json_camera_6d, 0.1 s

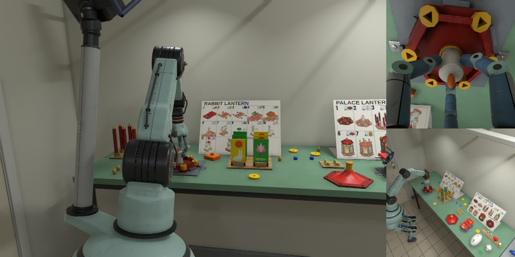R -66 118 1374, 4 98 21, -80 -9 59, 33, tips 0 -23 146, 21 12 146, -22 13 146. Base. Camera 1274, -4 -98 -21
{"arm": {"position": [-0.066, 0.118, 1.374], "rotation": [-0.597, 0.190, -0.779, -0.801, -0.092, 0.591], "gripper": 0.033, "thumb": [0.000, -0.023, 0.146], "index": [0.021, 0.012, 0.146], "middle": [-0.022, 0.013, 0.146]}, "base": [0.000, 0.000, 0.000]}

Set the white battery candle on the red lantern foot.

{"arm": {"position": [-0.066, 0.120, 1.374], "rotation": [-0.597, 0.189, -0.780, -0.801, -0.091, 0.591], "gripper": 0.042, "thumb": [0.000, -0.028, 0.146], "index": [0.026, 0.015, 0.146], "middle": [-0.026, 0.016, 0.146]}, "base": [0.000, 0.000, 0.000]}
